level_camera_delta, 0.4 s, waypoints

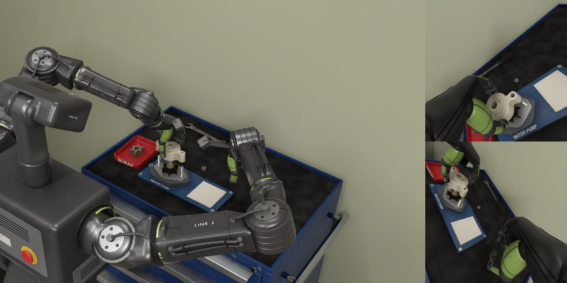R 114 1010 1218, -1 100 -1, 5 1 100, 7, tips 18 32 107, 18 63 107, 6 43 74, -10 40 66, -21 39 60. L -65 1035 1364, 0 100 -1, -56 -1 -83, 54, tips 15 -13 124, 23 -81 125, 7 -81 125, -10 -43 56, -22 -42 51. Base. Camera 2111, 3 59 81, 100 -6 0

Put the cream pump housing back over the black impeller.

R500500500500500500501t500500500i500500500m500500501r500500500l499500500 L500512500500499499485t501478496i499512498m500511498r500500500l501501501 B500500500
